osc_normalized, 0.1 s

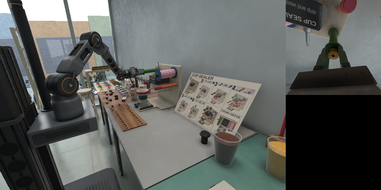R 620 277 276, 100 -2 0, 2 88 -47, 29. Base. Camera 151 -766 452, 39 87 -32, 90 -43 -7

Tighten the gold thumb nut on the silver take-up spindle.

[0.000, -0.001, 0.004, 0.008, -0.007, 0.000, 0.18, 0.000, 0.000, 0.000]
